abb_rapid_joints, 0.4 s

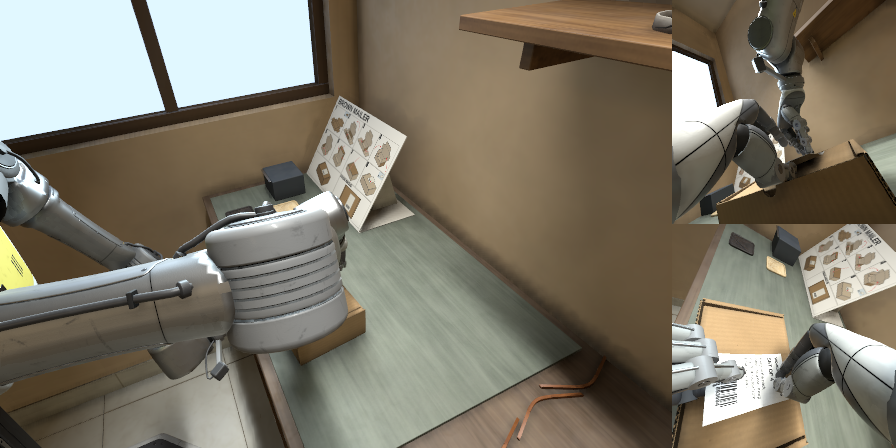R joints 92 39 -105 103 75 -34 31, 626 1 98, -8 -15 -99, 49 86 -17, 0, tips 17 40 133, 19 53 134, 7 47 74, -11 44 66. L joints 23 14 -67 119 107 94 -105, 539 -6 112, 87 15 -46, -43 -23 -87, 16, tips 15 -27 133, 17 -72 135, 7 -47 80, -11 -44 71. Torso joints 727. Base. Camera 417 -585 690, 31 76 -58, 91 -42 -6
T_ROB_R: MoveAbsJ [91.8,39.2,-104.8,103.3,75.1,-34.2,31.3], vmax, fine, tool0;
T_ROB_R: g_MoveTo 0.0;
T_ROB_R: Set_thumb [16.9,40.0,133.2];
T_ROB_R: Set_index [19.0,52.5,134.0];
T_ROB_R: Set_middle [7.2,47.1,74.0];
T_ROB_R: Set_ring [-10.6,44.5,65.7];
T_ROB_L: MoveAbsJ [23.5,13.6,-66.6,119.1,107.0,94.4,-104.9], vmax, fine, tool0;
T_ROB_L: g_MoveTo 16.2;
T_ROB_L: Set_thumb [14.8,-27.3,133.3];
T_ROB_L: Set_index [16.6,-72.2,135.2];
T_ROB_L: Set_middle [7.1,-47.0,79.6];
T_ROB_L: Set_ring [-10.5,-43.6,70.8];
Set_torso [726.6];
Set_base [0.0,0.0,0.0];

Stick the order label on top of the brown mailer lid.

T_ROB_R: MoveAbsJ [91.4,39.0,-105.0,103.2,74.7,-34.2,31.4], vmax, fine, tool0;
T_ROB_R: Set_thumb [17.7,42.0,132.4];
T_ROB_R: Set_index [19.4,54.9,135.0];
T_ROB_R: Set_middle [7.2,47.1,73.9];
T_ROB_R: Set_ring [-10.6,44.5,65.6];
T_ROB_L: MoveAbsJ [22.6,13.4,-68.5,121.6,104.9,96.0,-106.9], vmax, fine, tool0;
T_ROB_L: g_MoveTo 29.6;
T_ROB_L: Set_thumb [12.8,-13.3,134.3];
T_ROB_L: Set_index [16.5,-72.0,135.1];
T_ROB_L: Set_middle [7.0,-46.6,79.1];
T_ROB_L: Set_ring [-10.5,-43.5,70.7];
Set_base [-0.1,0.1,0.0];
